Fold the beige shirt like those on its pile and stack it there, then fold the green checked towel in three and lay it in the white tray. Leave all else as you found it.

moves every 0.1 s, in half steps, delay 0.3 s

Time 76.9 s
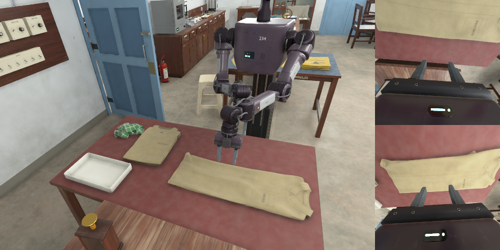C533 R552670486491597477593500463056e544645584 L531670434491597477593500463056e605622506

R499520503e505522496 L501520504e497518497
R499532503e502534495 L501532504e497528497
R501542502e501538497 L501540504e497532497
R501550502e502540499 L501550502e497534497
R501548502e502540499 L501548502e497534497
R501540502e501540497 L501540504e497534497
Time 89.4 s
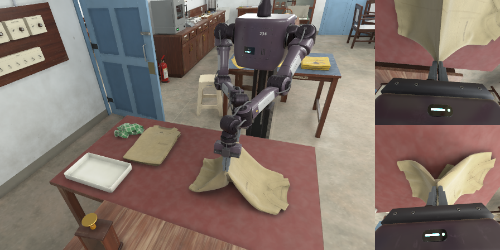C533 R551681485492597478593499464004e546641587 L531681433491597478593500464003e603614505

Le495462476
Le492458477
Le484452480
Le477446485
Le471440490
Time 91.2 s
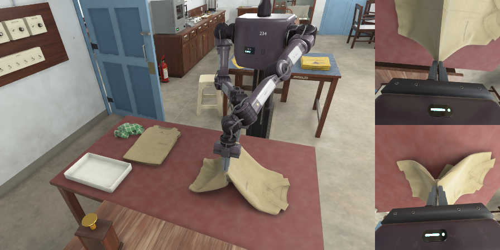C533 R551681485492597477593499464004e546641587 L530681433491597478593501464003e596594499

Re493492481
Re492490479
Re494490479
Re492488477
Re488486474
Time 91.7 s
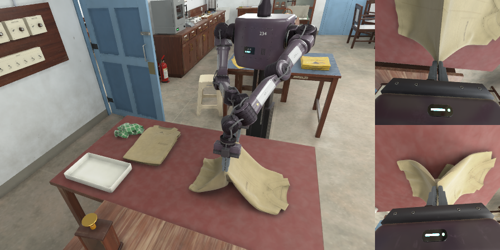C533 R551681485491597477593500464004e544639584 L530681433491597478593501464003e596594499

R500498504e485484471
Re483482470
Re480480469
Re476476469
Re469472469
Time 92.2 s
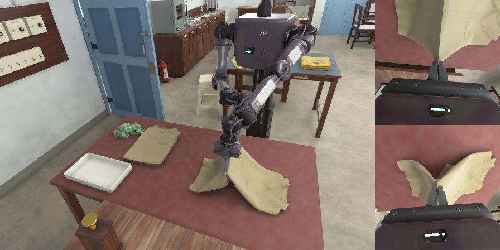C533 R551681485491597477593500464004e540636579 L530681433491597478593501464003e596594499

Re460468468
Re457464469
Re455462470
Re453458471
R504490500499500498500e448446468 L507490506
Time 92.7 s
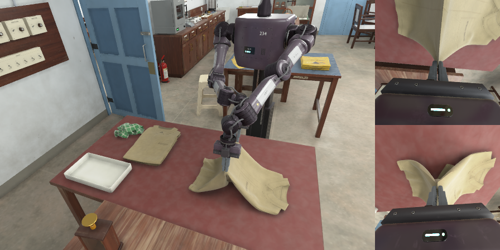C533 R551681485491597477593500464004e532629571 L530681433491597478593501464003e596594499

R505472502e435416456 L507472508499500503500e515506490
R501458508500500500500e438406455 L508456510500502504500e531516480
R500450511e455408459 L510448509502502506500e531514480
R503444509503502501500e468410465 L508444510502500506500e524504485
R502442510e478414470 L508442510502500506500e517496487
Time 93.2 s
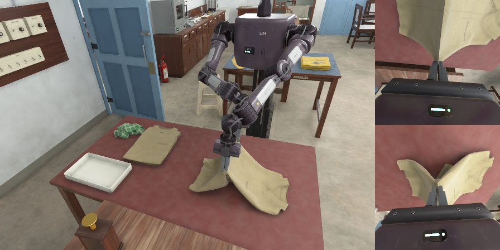C533 R551678485491597476593499464004e516612562 L530677433490597478593501463003e601596496

R502442510e481422477 L508440510502500506500e512490487
R501442508e486428484 L505440509502500506500e507486489
R503442508e491432486 L503440509502500506500e503482490
R503442508e494436489 L503440509503500508500
R503442508e493436494 L505440509503500508500
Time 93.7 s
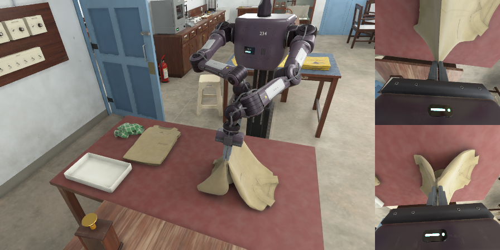C533 R552663486490597477593500463004e509589555 L531663435484597480592507463003e607598492

R505440507e496430495 L505440509502500506500
R505442507e501430497 L503440509502500506500e494480496
R503444508e502434499 L503442509502500506500e493474494
R501448508e503438503 L502446510502500506500e486486503
R503452508e504442505 L499446509502500506500e473506519
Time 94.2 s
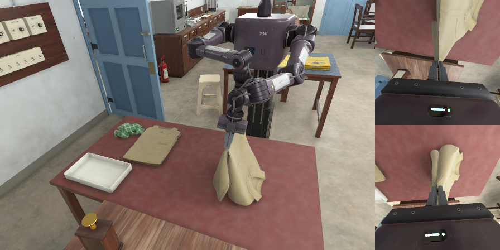C533 R552647487490597477593500463004e507570554 L532647436478596482592514463003e609595490

R500456506e507448506 L499454509502500506500e463522533
R500460506e507452506 L505462509e467522531
R502468506e507464506 L507472508501500502500e477512524
R502484506 L505486509500502500500e489504510
L505496507
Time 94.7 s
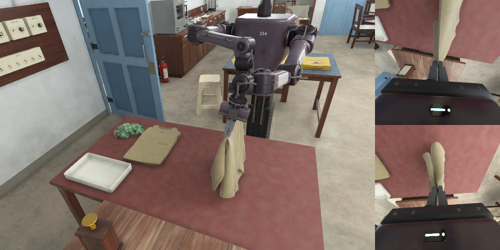C533 R552633488491597477593500463004e508554555 L531633436472595484591521464003e602597495

hold
hold
hold
hold
hold
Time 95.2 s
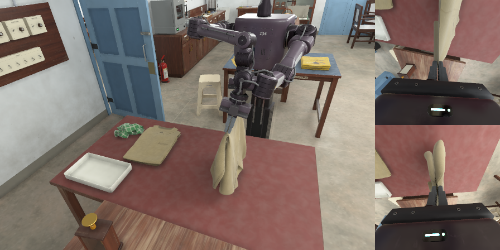C533 R553631488491597478593500463004e509552556 L532631437472595485591520463003e600598497

hold
hold
hold
hold
hold
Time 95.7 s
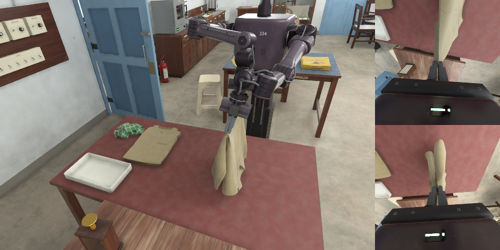C533 R553631488491597478593500463004e509552556 L532631437472595484591521463003e600598497

hold
hold
hold
hold
hold
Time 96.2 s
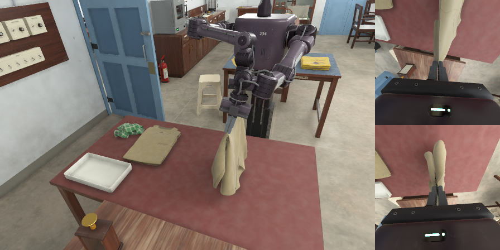C533 R553631488491597478593500463004e509552556 L532631437472595485591521463003e600598497

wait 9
B501494501
B504482503
B507467505
B509456505
B510451506
B510451506
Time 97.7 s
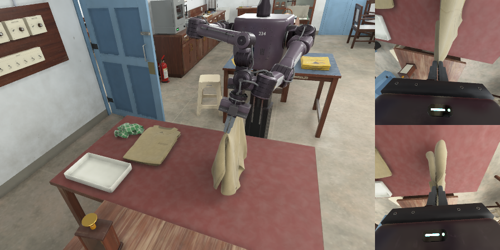C533 R549631490490597478593501464004e502552558 L528631438472595485591521464003e594598500

R505496502 L508496504 B509456506
B507467505
B504481503
hold
hold
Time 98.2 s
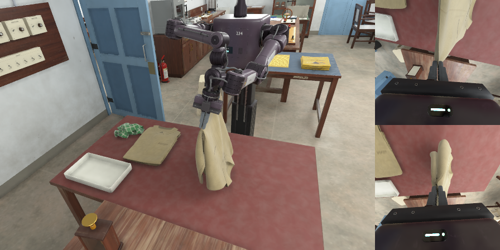C533 R523631500492597477594499465004e480552565 L504631448473595483592520466003e573598509

hold
hold
hold
hold
hold
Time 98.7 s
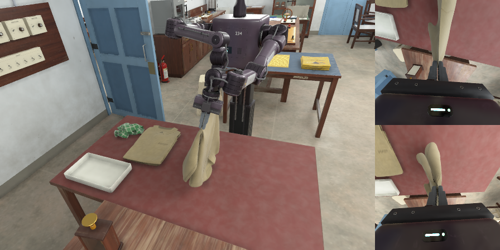C533 R526631499491597477594501466004e479552565 L507631446472595484592521467003e572598509

hold
hold
hold
R501498504
hold
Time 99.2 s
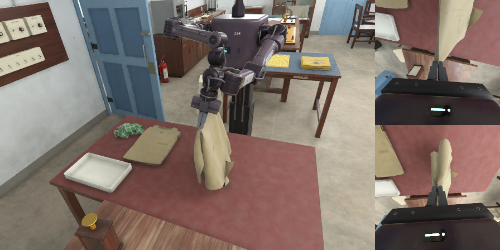C533 R524631500491597477594500466004e478552565 L505631447473595484592520466003e572598509

hold
hold
hold
hold
R501498504
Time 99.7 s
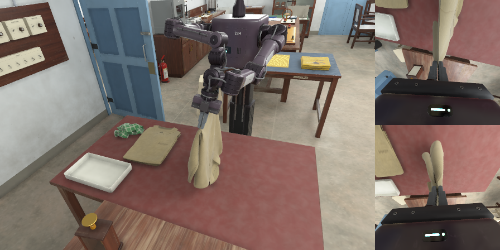C533 R524631499491597477594500466004e478552565 L505631447473595484592520466003e572598509

hold
hold
hold
hold
hold
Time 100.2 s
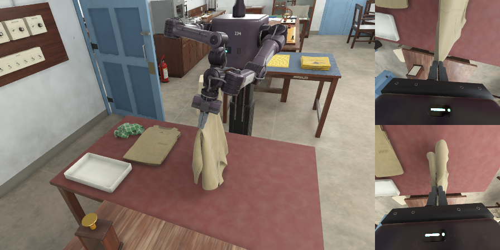C533 R524631499491597477594500466004e478552565 L505631447473595484592521466003e572598509

hold
hold
hold
hold
hold
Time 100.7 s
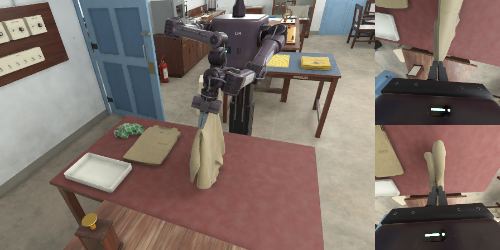C533 R524631499491597477594500466004e478552565 L505631447473595484592521466003e572598509

hold
hold
hold
hold
hold
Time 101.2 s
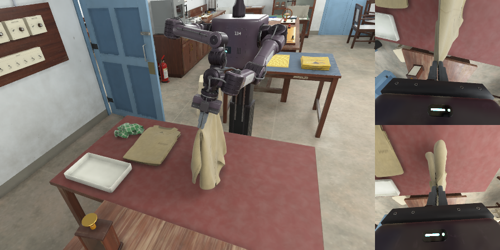C533 R524631499491597477594500466004e478552565 L505631447473595484592521466003e572598509

hold
hold
hold
hold
hold
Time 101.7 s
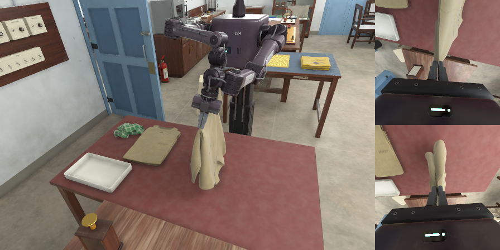C533 R524631499491597477594500466004e478552565 L505631447473595484592521466003e572598509

hold
hold
hold
hold
hold
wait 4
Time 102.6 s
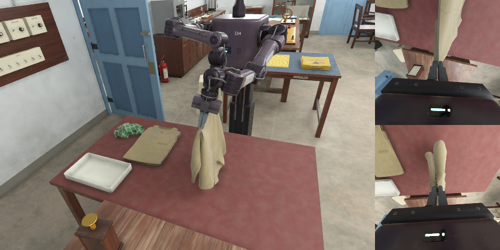C533 R524631499491597477594500466004e478552565 L505631447473595484592521466003e572598509

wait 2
R492498512e493490509 L495496515
R482498521497500499500e485478518 L486498525499500503500e491518516
R477498530e479474525 L478498532500500504500e486528526
R474498533497500499500e478476527 L475496535500500504500e488526526
R472498534496502500500e472486529 L473496538498500505500e491524522
R471500536e467498531 L471498538498498507500e494524524
R467500538497500499500e462502535 L468498540498500507500e495522521
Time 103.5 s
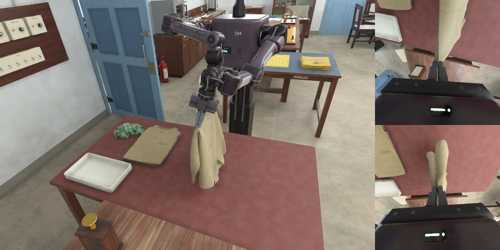C533 R520631504492597476594499465004e474546571 L500631452470594484591523466003e568603515

R465500538496500500500 L466498540498500507500e496518518
R464500541 L463498544498500507500e497514516
R463498544496502500500 L463498544498500507500
R461498544 L462498546498500507500
R461500544496500500500 L462498546501500508500
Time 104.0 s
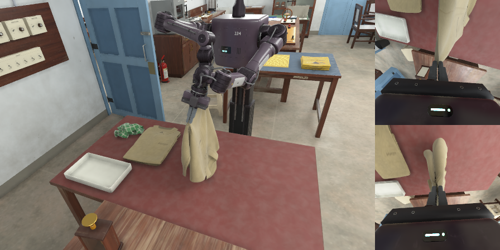C533 R510632514492596472594497465004e464546581 L490632462465592482590528466003e565609523

R461500544496500500500 L461498544501500508500
R461500544496502500500 L461500544499500509500e503502497
R463500544 L461498544498500507500e504500494
R465498543496500500500 L465498543498500507500
R466498540496500500500 L466498540499500509500
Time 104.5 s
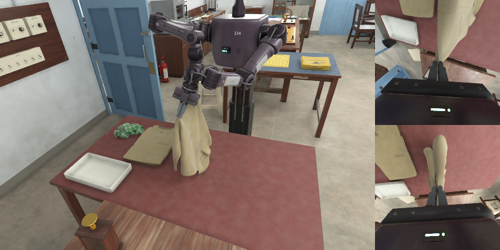C533 R498632526493594468593495464004e453548598 L478632474459589481588533466003e565612526

R468500540 L468500540499500509500
R471498536498502501500e485508559 L469498537500500506500
R474498533496502500500 L472498534500500506500
R475500531 L475496531498500507500
R476500528498500501500 L478498527
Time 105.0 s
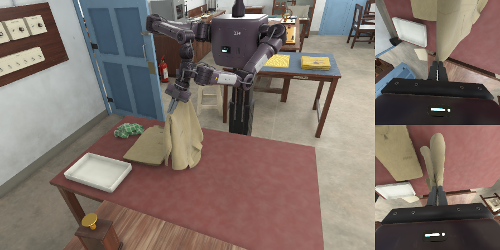C533 R488632537493593465593493463004e447552616 L468632485454587480586538466003e564614528

R481498524498500501500 L481498524500500504500
R486498520497500499500 L484498521500500504500
R494498513 L493498511
L501498504
R504498500 L504498500501500502500
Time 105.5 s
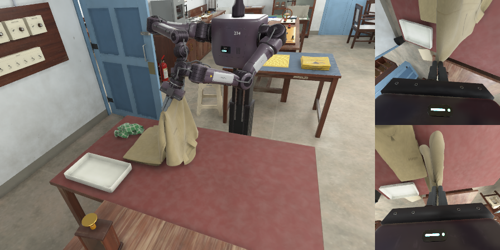C533 R481633544494592462593491463004e445556630 L460632492450584480584541466003e564614529

hold
hold
R513504500 L515504499
R527514492 L530514493
R539522485 L539522485
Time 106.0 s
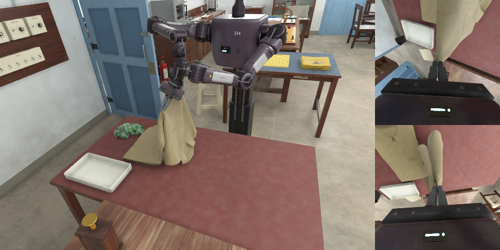C533 R480633544494592462593491463004e445557631 L460633492450584480584542466003e564614529

R543524484 L542522482
R541522485e505494449 L541524485
R540522487 L540524487
R538520488 L538522488e526514490
R539522490 L538522488
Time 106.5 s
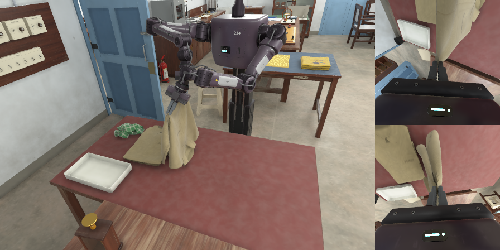C533 R489639540494593463593491463004e445556618 L469638489450584480584542466003e570621530

R538526488 L538526488
R540532487 L538532486
R540534487 L538534486
R538534486 L539534485
R536534489e519514448 L540534487
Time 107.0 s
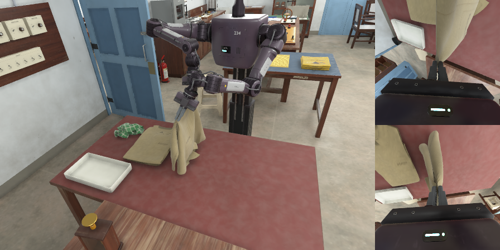C533 R499647537494592462593491463004e448557604 L479646485450584480584542466003e578627530

R538536488 L536536489
R538534488 L536536489
R536534489 L538534486
R536534489 L538534486
R538536488 L536536487
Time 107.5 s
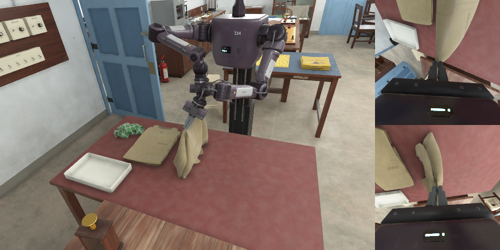C533 R509657532494592462593491463004e453562590 L489657481450584480584542466003e588632530

R538536488 L536536489
R536534489 L538534488
R536534489e521540471 L538534486
R536534489e524542474 L536536487
R534536489e525546476 L534536488e533502492
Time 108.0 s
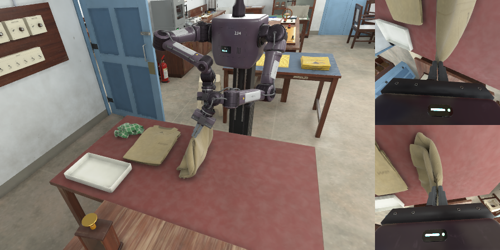C533 R519667529494592462593491463004e460570578 L499667477450584480584542466003e598635530

R534536489e523554483 L534536489e533500492
R536534489e522558490 L536536489
R536534489e523560494 L536534489
R534536489e524558495 L536534489
R534534489e523558500 L534534488499500496500
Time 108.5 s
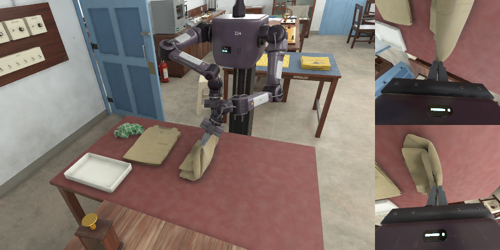C533 R528678525494593463593491463004e467584572 L508678473450584480584542466003e608637530

R534534489497500499500e521556505 L534536488
R534536489497500497500e522552507 L534536489497500497500
R533534490e522548507 L534534489497498497500
R535534491499500498500e524546508 L534534489498498494500
R534534489499500496500e527544509 L534534489498500494500
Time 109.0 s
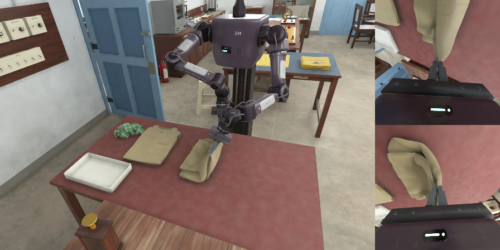C533 R538688521495592462592490463004e474600572 L518688469452585479585540466003e615637530

R534534489e527542509 L532534488
R532534488e527532503 L534536488497500497500
R534534489497500497500 L534534488496500495500
R534536489 L534534489
R533534490 L533534490499500496500
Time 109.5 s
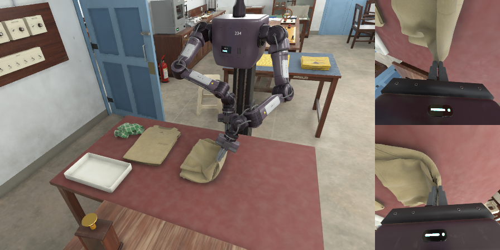C533 R549699517496592461592488463004e482612574 L529699465456587477587535465003e621637530

R533534490499498496500 L534534488498500494500
R534534488 L534534488
R534534488 L533534490499500496500
R534534489499500496500e543508489 L533534490496500495500
R533534490 L534534489496500495500
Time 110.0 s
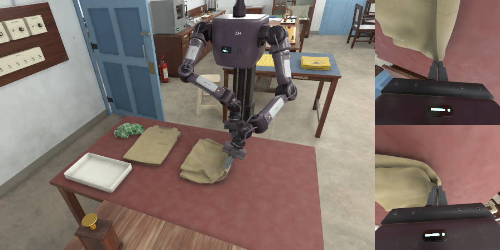C533 R557709513498592460592486464004e492616572 L537709462459588476588532465003e624636529

R533534490 L534536489499500496500
R534536489497500497500 L534536488499500496500
R534536489 L534532488498500494500
R523524494 L525522493
L510508498
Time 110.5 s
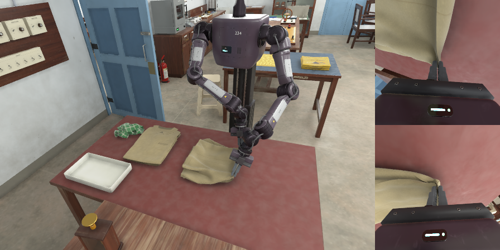C533 R567719509500591460592484463004e505620570 L547719458462589475589528464003e626635529

R501498502
hold
hold
hold
hold
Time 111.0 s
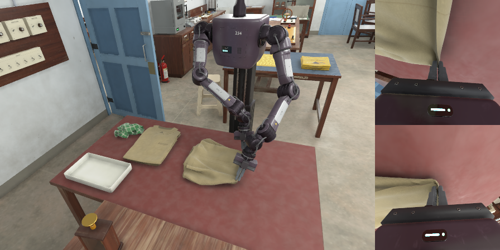C533 R570723508500591459592483463004e510621571 L550722457464590474590526464003e626635528

R500498504 L499498503
hold
R497498503 L497496503
hold
hold
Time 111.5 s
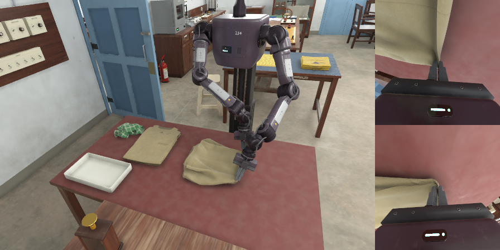C533 R570723508500591459592483463004e509621571 L550722457464590475590526464003e626635528

R501498502500500500514 L501498502498500501515
R501498502500500500511 L501498502498500501512
hold
hold
hold
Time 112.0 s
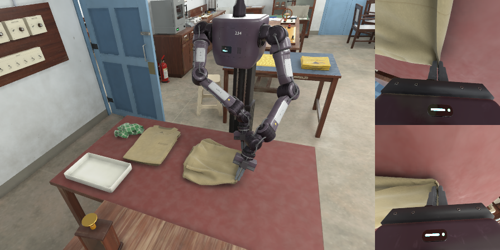C533 R570723508500591459592483463009e509621571 L550722457463589474590526464003e626635529

hold
R499498503500500500515 L499498503500500500515
hold
hold
hold
hold
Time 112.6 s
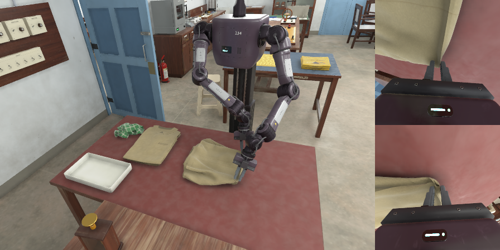C533 R570722508500591459592483463015e509621571 L550722457463589474590526464015e626635528

hold
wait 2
R500498504499500498505 L501496504500500500505
R500482511 L507480508
R499460520500500500510 L516460513500500500510
R499448526 L521450518
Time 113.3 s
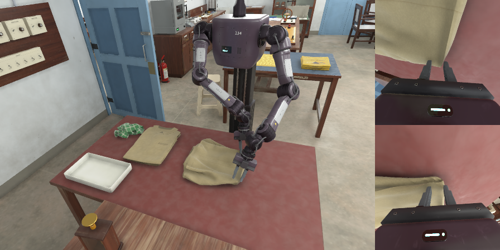C533 R570722508501591459592483463030e509621571 L550722457463589474590526464030e626635528

R497448527 L520450518
R487460522501500502500 L499460513499500498500
R475476518 L474474510499500496500
R463482516503500501500 L456480508498500494500
R456480520505500502500e464490507 L448480509498500494500
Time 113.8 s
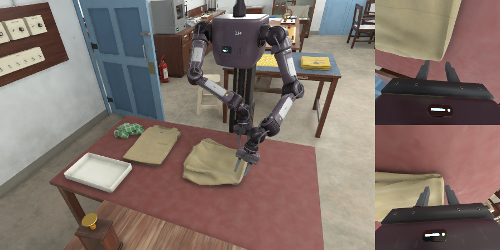C533 R569711514501591459592483464040e500620572 L553711460464589474590526464040e634635531

R451476524505500502500e460490508 L442476511498500494503
R449476529505500502503e456490514 L438472512498500494500
R445474531506500504500 L434470512497500492500
R441470530506500504505 L429468511495500493505
R437470532506500504500 L426468514495500493500
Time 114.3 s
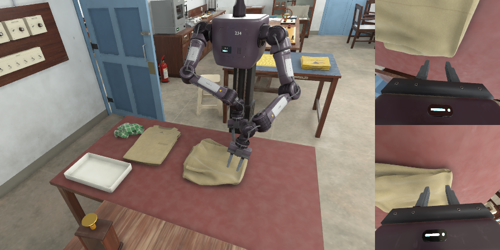C533 R558706519499593463592486463040e488618575 L540706462468591473591521464040e624636529

R435470532508498504500e453482522 L424468513497500491500
R435468532508500504500e454476519 L422466514497500491500
R435468532506500504500 L422466514497500492500
R437470532506500504500 L426466513497500492500
R439470531506500504503 L428466514495500493503
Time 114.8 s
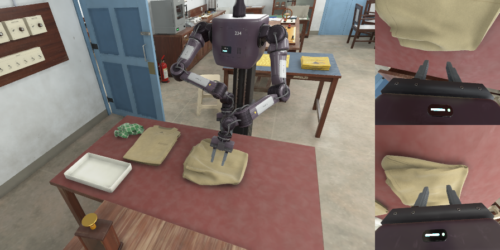C533 R541697527496595468593491463045e475614582 L520697465475592470592513463045e607634525

R443470530506500504500 L432470512495500493500
R446474528508500504504e465474521 L437472513497500492504
R451476524506500504500e468472518 L442472511498500494500
R455478523506500504505 L448474509499500496500
R463480520 L454478508499500496500
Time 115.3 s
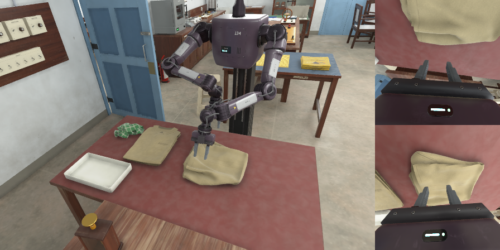C533 R524689535493596473593496463045e464608590 L499689467482593467593505463047e588627523

R470482517503500501500 L462480508497500497500
R481488511503500501500 L479488508
L495494504
L504498500500500500500
hold
